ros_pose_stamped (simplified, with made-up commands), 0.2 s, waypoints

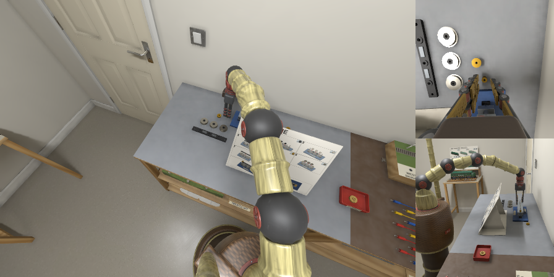R 593 597 47, -1 0 -100, 94 33 -1, 30. Base. Camera 27 245 885, 36 33 -87, 68 -73 0
pose: {position: {x: 0.5930, y: 0.5967, z: 0.0468}, orientation: {x: -0.579, y: -0.815, z: 0.003, w: 0.001}}
gripper: {position: 0.0304}
base: {forward: 0.0000, left: 0.0000, turn_left: 0.000}

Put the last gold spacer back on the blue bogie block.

pose: {position: {x: 0.5930, y: 0.5969, z: 0.0452}, orientation: {x: -0.579, y: -0.815, z: 0.003, w: 0.001}}
